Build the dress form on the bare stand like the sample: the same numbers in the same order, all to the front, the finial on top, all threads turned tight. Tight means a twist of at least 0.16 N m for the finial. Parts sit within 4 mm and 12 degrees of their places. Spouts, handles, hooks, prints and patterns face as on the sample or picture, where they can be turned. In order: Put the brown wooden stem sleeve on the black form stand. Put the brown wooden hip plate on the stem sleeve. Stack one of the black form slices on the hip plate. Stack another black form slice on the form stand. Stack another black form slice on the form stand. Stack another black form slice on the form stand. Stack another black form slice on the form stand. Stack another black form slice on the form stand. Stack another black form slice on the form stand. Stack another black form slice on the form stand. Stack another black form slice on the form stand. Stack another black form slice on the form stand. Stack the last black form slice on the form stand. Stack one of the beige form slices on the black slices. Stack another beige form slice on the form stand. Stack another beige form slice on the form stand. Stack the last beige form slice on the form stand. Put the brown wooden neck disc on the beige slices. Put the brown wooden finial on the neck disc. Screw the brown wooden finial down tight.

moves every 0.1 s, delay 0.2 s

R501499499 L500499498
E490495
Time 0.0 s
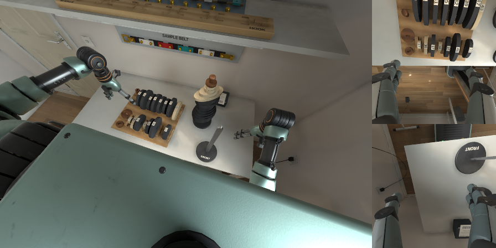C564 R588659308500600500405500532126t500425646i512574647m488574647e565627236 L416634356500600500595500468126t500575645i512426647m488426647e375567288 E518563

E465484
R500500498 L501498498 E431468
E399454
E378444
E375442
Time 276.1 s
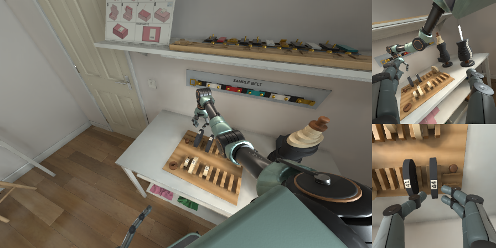C543 R526645404500600499411501545028t500477645i512522646m488522647e546598328 L482618262583495556553540425126t500575645i512426647m488426647e463611155 E474543

hold
R501499498
hold
R500499498
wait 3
R500509499
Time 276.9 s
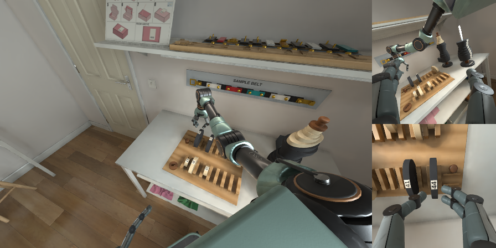C543 R526645403500600499410501545028t500477645i512522646m488522647e546598328 L482618262583495556553540425126t500575645i512426647m488426647e463611155 E474543

R501520499501500501500
R501529498
R501531499
R500527499
R500519499
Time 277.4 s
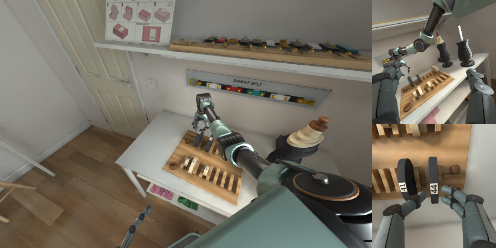C543 R527654403499600500411500545028t500477645i512522646m488522647e547600326 L482618262583495556553540425126t500575645i512426647m488426647e463611155 E474543

R500509499
hold
hold
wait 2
R500500499500501500500t500504501i500495500m500495500
hold
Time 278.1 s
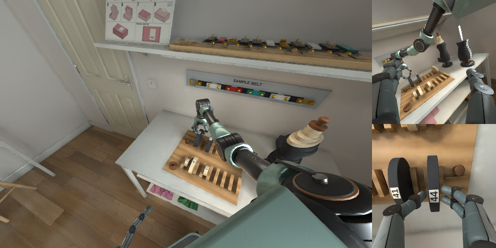C543 R526662403499600500410500545028t500477645i512522646m488522647e546600326 L482618262583495556553540425126t500575645i512426647m488426647e463611155 E474543

R500500498t500504500m500495500
Rt500505500i500495500m500494500
Rt500506500i500495500m500494500
Rt500501500i500499500m500499500
Rt500511495i500492497m500491496
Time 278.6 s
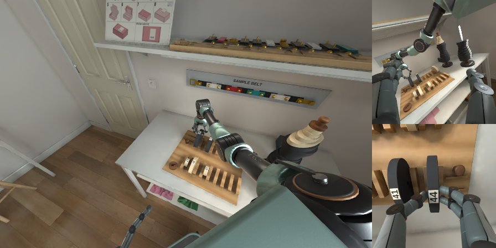C543 R526662403499600500411500545019t500481646i512517647m488517647e546601326 L482618262583495556553540425126t500575645i512426647m488426647e463611155 E474543

R500498499t500522489i500484493m500483492
R500489499t500529484i500478490m500477489
R500477500
R499466501502498500500t500528485i500478490m500477489
R497459504504496500500
R494463508508492500500t500527486
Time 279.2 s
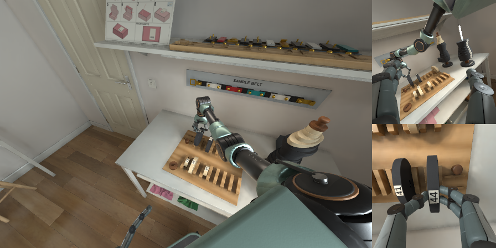C543 R526656403499600500411499545016t500483645i512516646m488516647e546601326 L482618262583495556553540425126t500575645i512426647m488426647e463611155 E474543

R491471512512489501500
R490476512514488501500
R491477512514488500500
R492476511514488500500
R493476510514488499500
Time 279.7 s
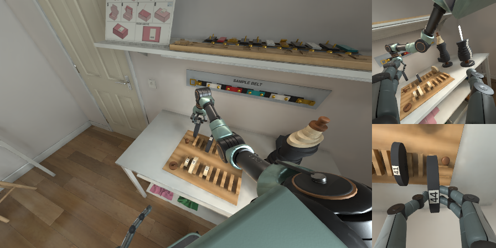C543 R523640409497598519404492528016t500483645i512516646m488516647e547602325 L482618262583495556553540425126t500575645i512426647m488426647e463611155 E474543

R494476508515488498500
R494475507515488498500
R496476506515489497500
R497474506515489497500
R497474503515489496500
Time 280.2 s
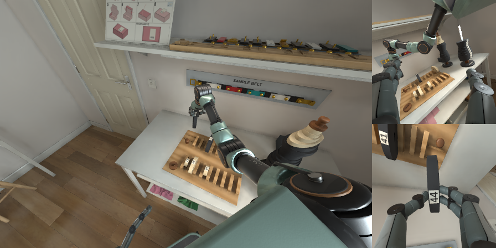C543 R519629415493591540401490506016t500483645i512516646m488516647e548606322 L482618262583495556553540425126t500575645i512426647m488426647e463611155 E474543

R498473502515490496500
R499474500515490495500
R500472500516490494500
R500473498515491494500
R501471497515491493500
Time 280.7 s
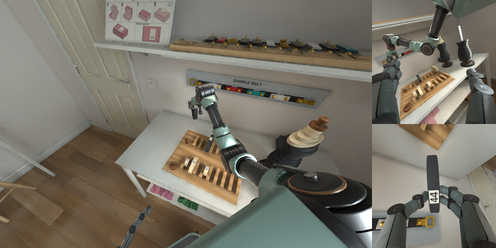C543 R518614418489576564401500483016t500483645i512516646m488516647e551610318 L482618262583495556553540425126t500575645i512426647m488426647e463611155 E474543

R502472495515491492500
R503472494515492492500
R504475493514493492500
R504476493513494492500
R503482493510496494500
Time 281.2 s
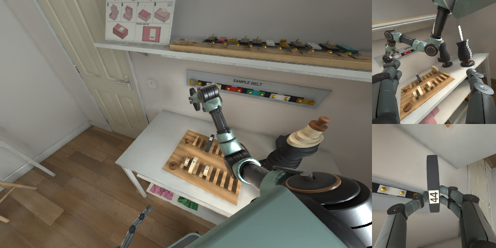C543 R518601417487560579406518471016t500483645i512516646m488516647e555614315 L482618262583495556553540425126t500575645i512426647m488426647e463611155 E474543

R502486494508497495500
R501492496
hold
hold
hold
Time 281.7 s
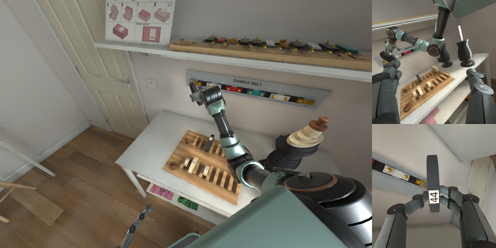C543 R520592415487548587411533469016t500483645i512516646m488516647e558616312 L482618262583495556553540425126t500575645i512426647m488426647e463611156 E474543

B497500499
B491500497
B483501493
R502497496501500500500 B473501489
B463502486
B455502483
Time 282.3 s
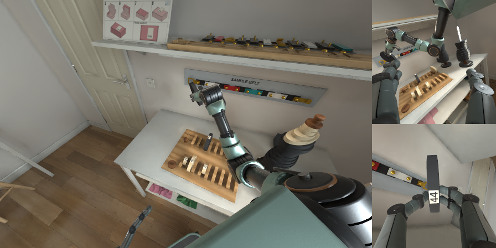C544 R520592414487548587411532469016t500483645i512516646m488516647e558616312 L483618261583495556553540425126t500575645i512426647m488426647e463611155 E474543

B450502480
B443503478
B437503476
B433504474
B431504472
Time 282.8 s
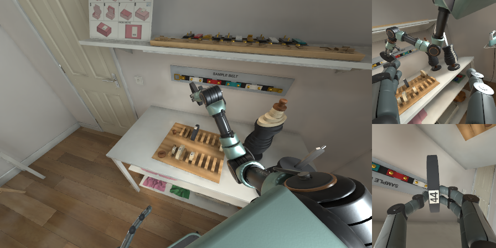C543 R520592414487548587411533469016t500483645i512516646m488516647e557616315 L482618261583495556553540425126t500575645i512426647m488426647e462610157 E474543

B430504472
B430504472
R498500501 B429504472
B431504473
B437504475
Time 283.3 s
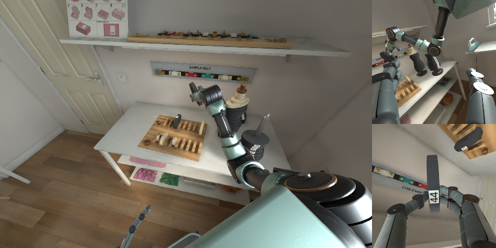C543 R520592415487548587411533469016t500483645i512516646m488516647e556616316 L482618262583495556553540425126t500575645i512426647m488426647e462611159 E474543

B439504476
B446503479
B453502482
B460501484
B468501487
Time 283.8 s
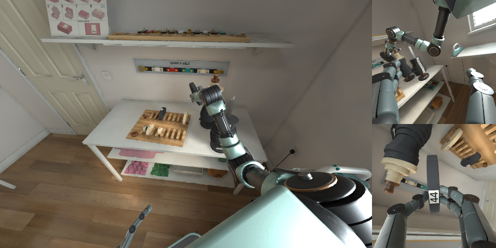C543 R520592415487547587411533469016t500483645i512516646m488516647e556616316 L482618262583495556553540425126t500575645i512426647m488426647e462611159 E474543

B478501491
B487501495
hold
hold
hold
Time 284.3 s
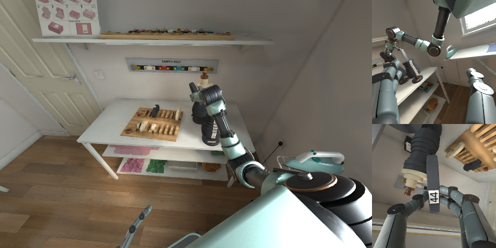C543 R520592415487547587411533469016t500483645i512516646m488516647e557616313 L482618262583495556553540425126t500575645i512426647m488426647e462611157 E474543

hold
hold
hold
hold
hold
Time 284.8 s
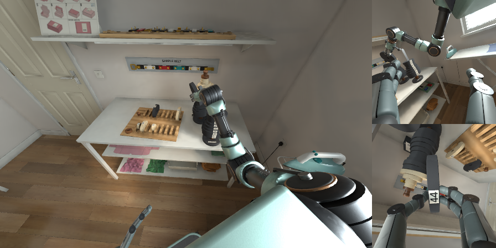C543 R520592415487548587411533469016t500483645i512516646m488516647e558616312 L482618262583495556553540425126t500575645i512426647m488426647e463611155 E474543

hold
hold
R502493496503499498500
R504487493507498495500
R505482490510496492500
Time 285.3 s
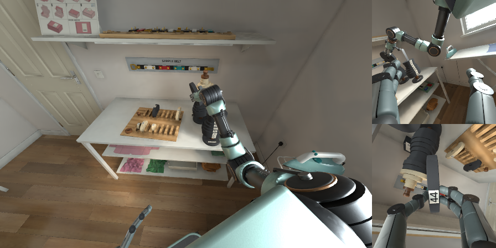C543 R520592415487548587411533469016t500483645i512516646m488516647e558616312 L482618262583495556553540425126t500575645i512426647m488426647e463611155 E474543

R506478488512495490500
R508476486514495488500
R509477485514496488500
R509478484513497487500
R509479484513497486500
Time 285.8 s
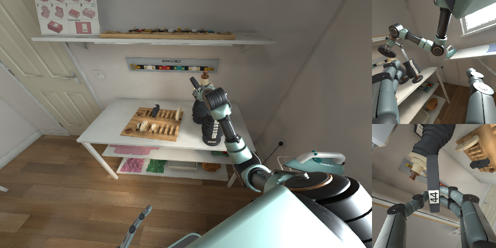C543 R523582409487531594421554471016t500483645i512516646m488516647e564618309 L482618262583495556553540425126t500575645i512426647m488426647e463611156 E474543

R509481483513497485500t500526487i500477490m500476489
R509482483512498485500
R510485484511498485500
R511487485510499484500
R512490487509500483500
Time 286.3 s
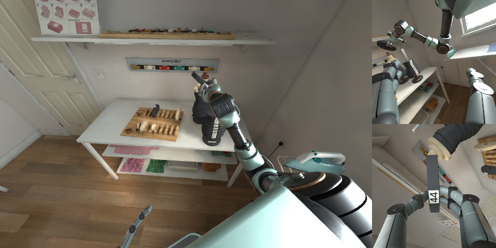C543 R528572402488513598439577482016t500483645i512516646m488516647e575618304 L482618262583495556553540425126t500575645i512426647m488426647e462611156 E474543

R513492488509501483500
R514496491507501483500
R516499494506502482500
R520503499504504482500
R524505503503506482500
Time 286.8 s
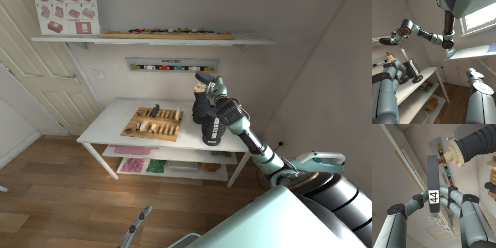C543 R535568396491502600467594495016t500483645i512516646m488516647e590614300 L482618262583495556553540425126t500575645i512426647m488426647e462611156 E474543

R529507507502507483500
R531508509501508485500
R528506509500508490500
R521504507500506494500
R511501504500504497500
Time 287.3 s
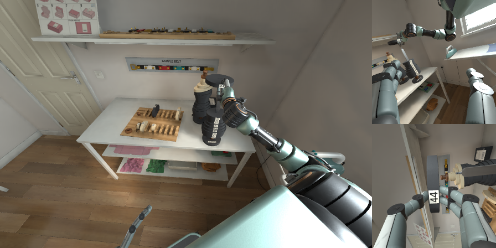C543 R549572400502500600496600500016t500483645i512516646m488516647e607601298 L482618262583495556553540425126t500575645i512426647m488426647e462611156 E474543

hold
hold
hold
hold
hold
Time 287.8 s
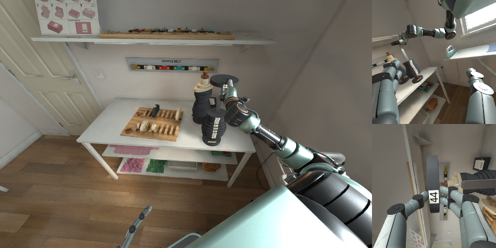C543 R554573401507500600500600500016t500483645i512516646m488516647e610597298 L482618262583495556553540425126t500575645i512426647m488426647e462611156 E474543

R499499498
hold
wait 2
R498509499499500499500
R498519499
R498522498499500500500
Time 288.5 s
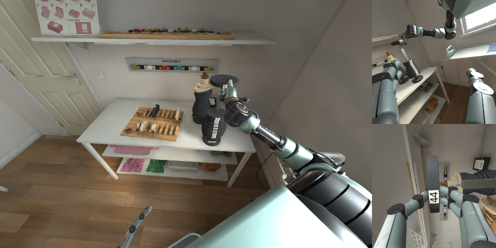C543 R553573401507500600500600500016t500483645i512516646m488516647e609598298 L482618262583495556553540425126t500575645i512426647m488426647e462611156 E474543

R498519498499500500500
R499511498
R499503498
hold
hold
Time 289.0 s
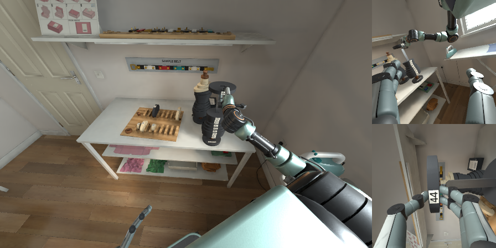C543 R553582401507502600500600498016t500483645i512516646m488516647e606605293 L482618262583495556553540425126t500575645i512426647m488426647e462611156 E474543

R500500499
R500502499
R500506499
R500509499501501500500
R500510499
R499509499
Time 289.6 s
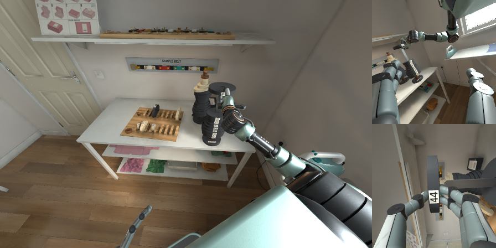C543 R553584401507502600500600498016t500483645i512516646m488516647e606606293 L482618262583495556553540425126t500575645i512426647m488426647e462611156 E474543

R499507499
R499507499
R499506499
R500506498
R500504498
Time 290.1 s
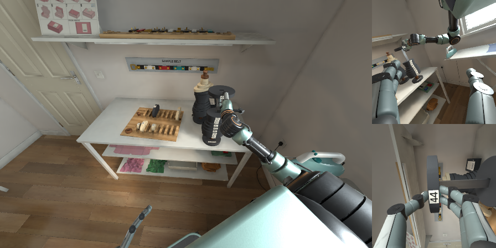C543 R553589401508501600500600499016t500483645i512516646m488516647e603610290 L482618262583495556553540425126t500575645i512426647m488426647e462611156 E474543

hold
hold
hold
R499509499
R499521499t500526488i500476489m500475488
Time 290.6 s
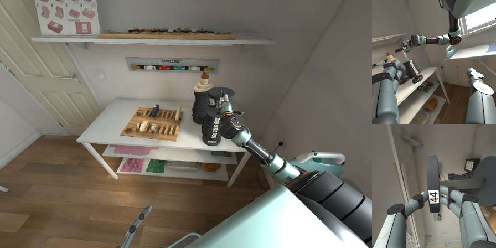C543 R553592401508501600500600499016t500483645i512516646m488516647e602611288 L482618262583495556553540425126t500575645i512426647m488426647e462611156 E474543

R500534499
R500541499
R500542499
R499535499
R499526499
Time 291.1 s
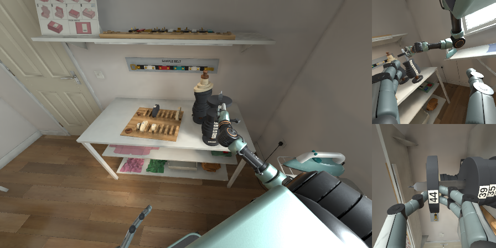C543 R553607401508501600500600499016t500482645i512515646m488515646e597618282 L482618262583495556553540425126t500575645i512426647m488426647e462611156 E474543

R500517499
R500507499
Rt500527486i500478489m500477489
hold
hold
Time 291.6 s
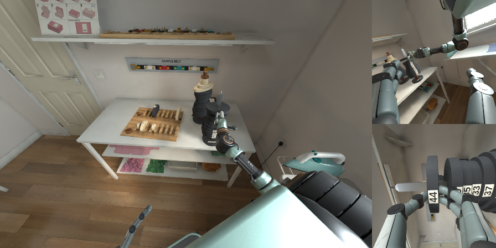C543 R553618401508501600500600499016t500482645i512515646m488515646e591623277 L482618262583495556553540425126t500575645i512426647m488426647e462611156 E474543

hold
Rt500521491i500483493m500482493
R500498498t500507498i500494498m500494498
R500501495t500499500i500501500m500501500
R499505492t500498500i500502500m500502500
R499508491t500497500i500503500m500503500
R499508490t500497500i500504500m500504500
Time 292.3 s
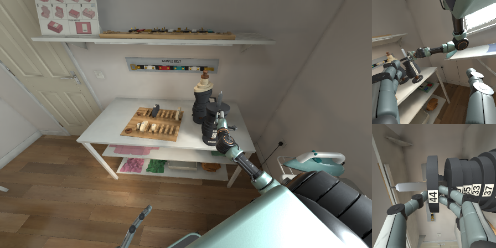C543 R553618401508501600500600499018t500481646i512516646m488516647e592623276 L482618262583495556553540425126t500575645i512426647m488426647e462611156 E474543

R499505488
R499502485
R498497477t500499499
R498493470500500501500i500501500m500501500
R501491470499504505500i500501500
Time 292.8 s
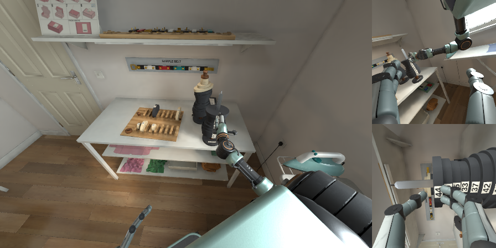C543 R553621396508501600501600499026t500477646i512520646m488521647e592624271 L482618262583495556553540425126t500575645i512426647m488426647e462611156 E474543

R506492476498508508500m500501500
R508496484496511511500i500501500m500501500
R509501492496512513500
R509505496496512514500
R508508498495512514500
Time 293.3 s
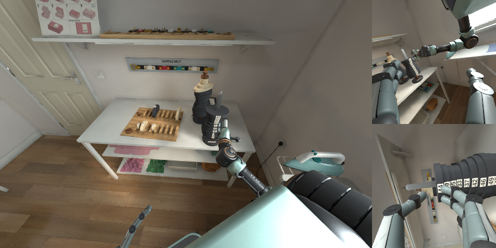C543 R554619383515504599492600497028t500477645i512522646m488522647e593624263 L482618262583495556553540425126t500575645i512426647m488426647e462611156 E474543

R506510498494512514500
R504511499494512514500
R502513500493511514500
R500514501493510514500
R497515501493510514500
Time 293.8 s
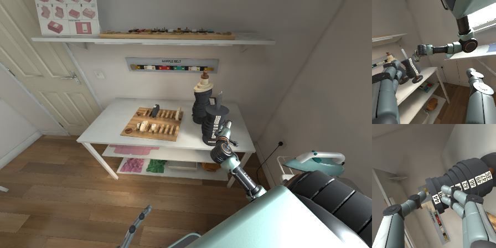C543 R559624381535521591463593492029t500477645i512522646m488522647e583628265 L482618262583495556553540425126t500575645i512426647m488426647e462611156 E474543

R495516501493510514500
R492517502492510514500
R489517502492509514500
R486517503491509515500
R484517503491509515500
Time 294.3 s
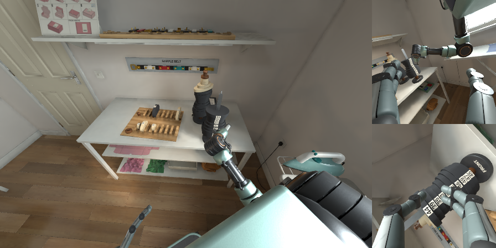C543 R557633382542543580439579490029t500476645i512522646m488522647e573631271 L482618262583495556553540425126t500575645i512426647m488426647e462611156 E474543

R482516504491508514500
R480515504491508514500
R477513505490508514500
R474513505489507514500
R473512506489507514500
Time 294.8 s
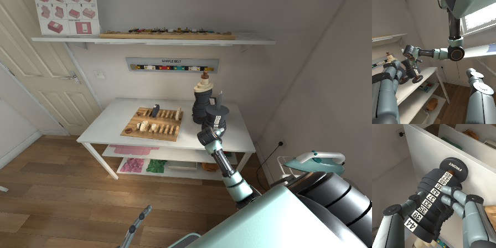C543 R548643383539566564419558490029t500476645i512522646m488522647e561631280 L482618262583495556553540425126t500575645i512426647m488426647e463611156 E474543

R472510507489507513500
R471508507489507513500
R471506507489507513500
R471504508488508513500
R471502509488508512500
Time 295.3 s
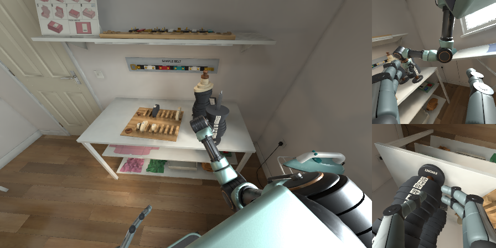C543 R533650387528585544406534493029t500476645i512522646m488522647e550627294 L482618262583495556553540425126t500575645i512426647m488426647e463611156 E474543

R473500510488509512500
R475499511488510511500
R480497511488510510500
R484496511489511510500
R490496511490512509500
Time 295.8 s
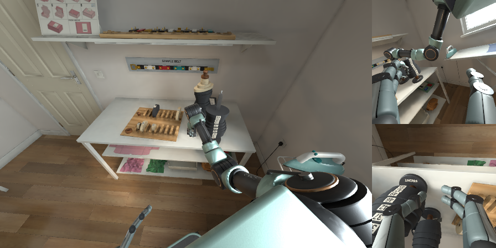C543 R518652392513597521401513503029t500476645i512522646m488522647e541617309 L482618262583495556553540425126t500575645i512426647m488426647e463611156 E474543

R495496510491511507500
R499497508493509505500
R500498506496507504500
R501498502498504502500
hold
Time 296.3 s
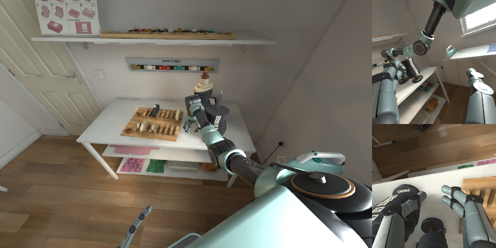C543 R513650397502600501402501522029t500476645i512522646m488522647e539604322 L482618262583495556553540425126t500575645i512426647m488426647e463611155 E474543

hold
hold
hold
hold
R501500500
hold
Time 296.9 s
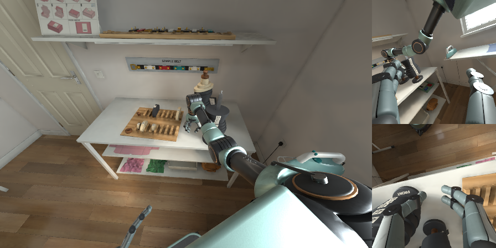C543 R513650398500600500403500525029t500476645i512522646m488522647e539602323 L482618262583495556553540425126t500575645i512426647m488426647e463611155 E474543

hold
hold
B502500500
B508501501
B517502502
B526503503
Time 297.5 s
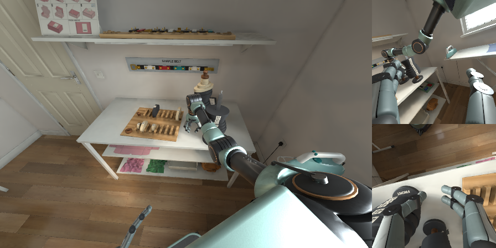C543 R513650398500600500403500525029t500476645i512522646m488522647e539602324 L482618262583495556553540425126t500575645i512426647m488426647e463611156 E474543

B535503504
B543504505
B550505506
B556506507
B561506508
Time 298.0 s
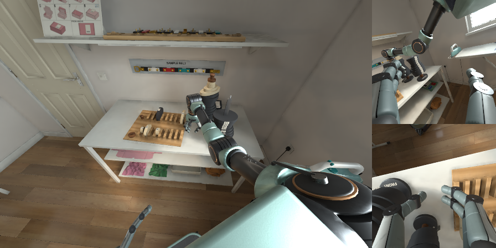C543 R513650398500600500403500525029t500476645i512522646m488522647e540602322 L482618262583495556553540425126t500575645i512426647m488426647e464611154 E474543

B566507508
B568507509
B571507509
B570507509
B569507508
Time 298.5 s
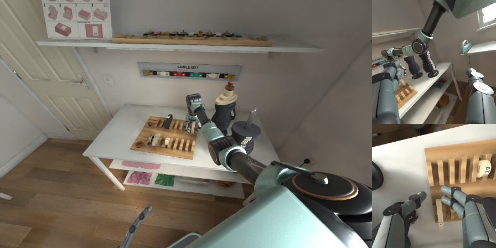C543 R513650398500600500403500525029t500476645i512522646m488522647e539602324 L482618262583495556553540425126t500575645i512426647m488426647e462611156 E474543

B569507508
B566507508
B560506508
B555506507
B550505506
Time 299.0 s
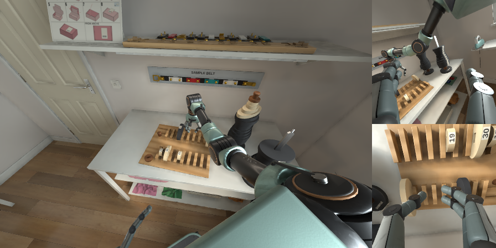C543 R513651397500600499403500525029t500476645i512522646m488522647e541602320 L482618261583495556553540425126t500575645i512426647m488426647e465611152 E474543

B542504505
B535503504
B527503503
B518502502
hold
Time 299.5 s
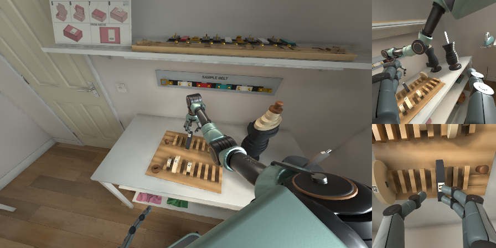C543 R513651397500600499403500525029t500476645i512522646m488522647e541603321 L483618261583495556553540425126t500575645i512426647m488426647e464610153 E474543

hold
hold
hold
hold
hold
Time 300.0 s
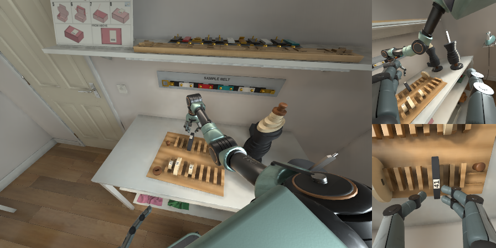C543 R513650398500600500403500525029t500476645i512522646m488522647e539603324 L482618261583495556553540425126t500575645i512426647m488426647e462610156 E474543

hold
hold
hold
hold
hold
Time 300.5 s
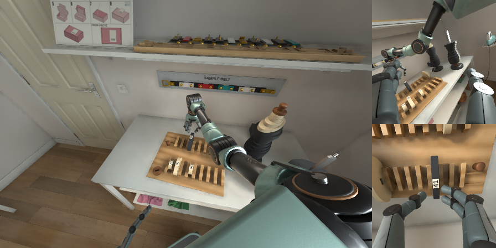C543 R513651398500600500403500525029t500476645i512522646m488522647e539602323 L482618262583495556553540425126t500575645i512426647m488426647e463611155 E474543

R498509499
R496520499
R496530498
R498532498500499500500
R499528498
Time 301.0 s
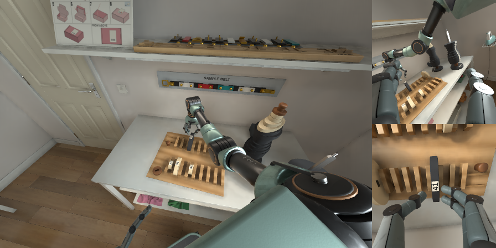C543 R512656398500600499403500525029t500476645i512522646m488522647e538603323 L482618262583495556553540425126t500575645i512426647m488426647e463611155 E474543

R500519499
R500509499
hold
hold
R500499499
